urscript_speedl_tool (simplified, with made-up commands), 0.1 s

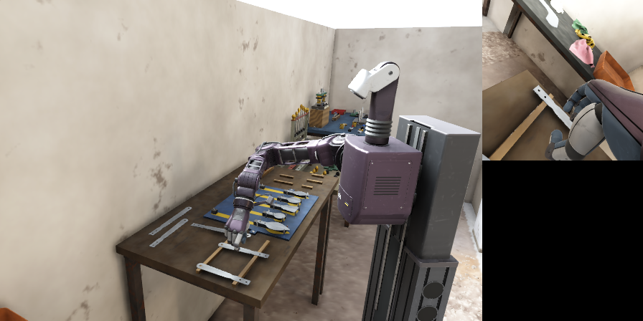R 4 568 849, -2 100 -4, -33 -5 -94, 19, tips 14 17 91, 14 61 92, 5 37 62, -8 33 56, -18 33 50. Base. Camera 1462, 0 32 95, 100 -1 0

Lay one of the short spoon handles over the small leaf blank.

speedl(in_tool([-0.037, -0.164, 0.065, 0.01, -0.01, 0.12]), a=5)
rq_move(194)
set_thumb([0.000, 0.000, 0.000])
set_index([0.000, 0.000, 0.000])
set_middle([0.000, 0.000, 0.000])
set_ring([0.000, 0.000, 0.000])
set_little([0.000, 0.000, 0.000])
set_base([0.000, 0.000, 0.00])
